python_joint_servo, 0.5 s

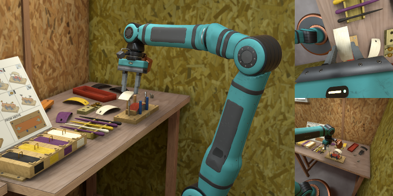R joints 37 -20 115 13 90 68, 383 -181 135, 7 23 -97, 96 -28 0, 43. Camera 78 1524 590, 13 -95 -27, -99 -14 3
arm.servo_j([0.647, -0.357, 2.010, 0.223, 1.575, 1.195])
arm.gripper.move(0.043)

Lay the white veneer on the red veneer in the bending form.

arm.servo_j([0.844, -0.262, 1.970, 0.195, 1.559, 0.984])
arm.gripper.move(0.039)
